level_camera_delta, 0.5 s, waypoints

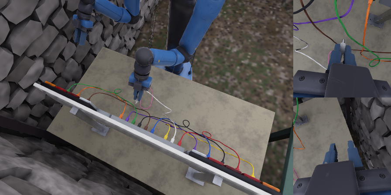R -399 747 632, -39 74 -54, -81 0 59, 26. L -85 796 323, -19 88 -43, -94 -4 33, 11. Base. Camera 1042, -5 93 37, 100 5 0

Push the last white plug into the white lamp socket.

R500500500 L387474465494512498489 B501500499
